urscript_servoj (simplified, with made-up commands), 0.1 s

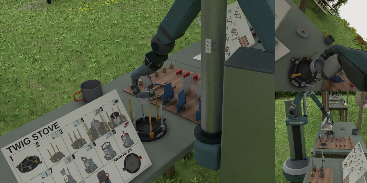R joints -80 26 116 7 -1, 137 516 146, -1 -10 -100, 17 98 -10, 48, tips 15 14 124, 21 77 126, 4 77 125. Torso joints 655. Base. Camera -689 -88 737, 69 53 -49, 56 -82 -10
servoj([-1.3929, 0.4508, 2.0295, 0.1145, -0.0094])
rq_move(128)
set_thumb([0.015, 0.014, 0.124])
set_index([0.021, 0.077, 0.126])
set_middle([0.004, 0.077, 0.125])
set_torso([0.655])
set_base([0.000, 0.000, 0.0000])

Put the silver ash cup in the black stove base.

servoj([-1.3987, 0.5624, 2.0345, -0.0028, -0.0042])
rq_move(167)
set_thumb([0.016, 0.035, 0.121])
set_index([0.020, 0.064, 0.123])
set_middle([0.005, 0.069, 0.123])
set_base([0.000, 0.000, 0.0003])
